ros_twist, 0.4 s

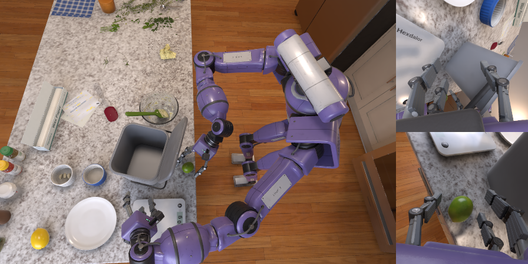R 535 215 960, 53 45 -72, 78 -59 20, 85. L 737 364 1030, 22 -71 -67, 69 -37 62, 80. Camera 574 467 1940, -8 -40 -91, -100 3 7

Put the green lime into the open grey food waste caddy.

right_twist: {linear: {x: 0.004, y: 0.003, z: -0.008}, angular: {x: 0.00, y: 0.00, z: 0.00}}
right_gripper: {position: 0.045}
left_twist: {linear: {x: 0.000, y: 0.000, z: 0.000}, angular: {x: 0.00, y: 0.00, z: 0.00}}
left_gripper: {position: 0.080}
